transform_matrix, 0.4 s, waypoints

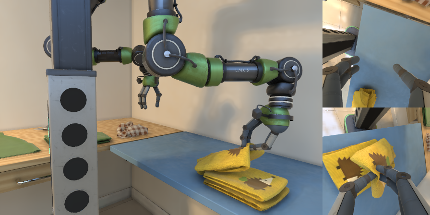R 367 -278 944, -17 53 -83, 7 85 53, 0, tips 0 -7 144, 12 7 147, -12 11 146. L 253 196 1027, -1 0 -100, 93 37 0, 76, tips 0 47 146, 12 -45 147, -12 -46 147. Base. Camera -178 -701 1133, 48 87 -12, 88 -48 2
right matrix: -0.984 0.066 -0.168 0.367 -0.034 0.848 0.529 -0.278 0.177 0.527 -0.832 0.944; gripper: 0.000; thumb: 0.000 -0.007 0.144; index: 0.012 0.007 0.147; middle: -0.012 0.011 0.146
left matrix: -0.367 0.930 -0.006 0.253 0.930 0.367 0.001 0.196 0.003 -0.005 -1.000 1.027; gripper: 0.076; thumb: 0.000 0.047 0.146; index: 0.012 -0.045 0.147; middle: -0.012 -0.046 0.147
base: 0.000 0.000 0.000

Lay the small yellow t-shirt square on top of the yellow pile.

right matrix: -0.981 0.076 -0.181 0.370 -0.035 0.839 0.543 -0.287 0.193 0.538 -0.820 0.936; thumb: 0.000 0.006 0.138; index: 0.012 -0.005 0.141; middle: -0.012 0.000 0.142
left index: 0.012 -0.046 0.147; middle: -0.012 -0.046 0.146
